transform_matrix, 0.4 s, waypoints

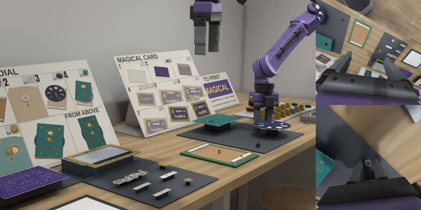R 422 -186 12, 0 0 -100, -77 -64 0, 31. L 483 250 314, 0 0 -100, 0 100 0, 94. Camera 62 1436 411, 42 -88 -20, -90 -43 0
right matrix: 0.642 -0.767 -0.002 0.422 -0.767 -0.642 0.000 -0.186 -0.001 0.001 -1.000 0.012; gripper: 0.031
left matrix: -1.000 0.000 0.000 0.483 0.000 1.000 0.000 0.250 0.000 0.000 -1.000 0.314; gripper: 0.094

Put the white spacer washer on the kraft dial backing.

right gripper: 0.013
left matrix: -1.000 0.000 0.000 0.483 0.000 1.000 0.000 0.250 0.000 0.000 -1.000 0.315
